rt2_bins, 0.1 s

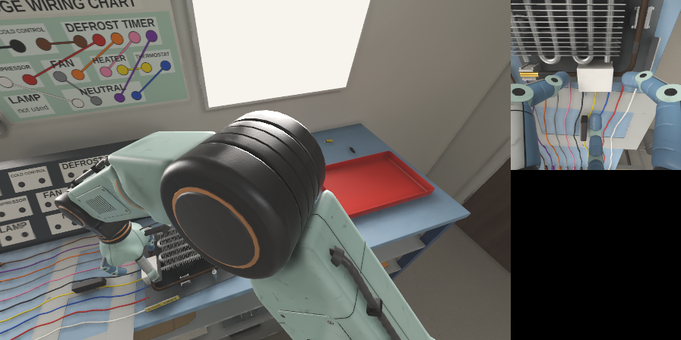R 375 379 76, 0 1 -100, -90 43 0, 74, tips 0 -45 147, 39 23 146, -39 22 147. Base. Camera 54 185 633, 69 -22 -69, -30 -95 0

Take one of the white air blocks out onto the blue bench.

0 128 128 125 128 128 128 138 128 130 128 126 127 128 130 127 128 128 128 128
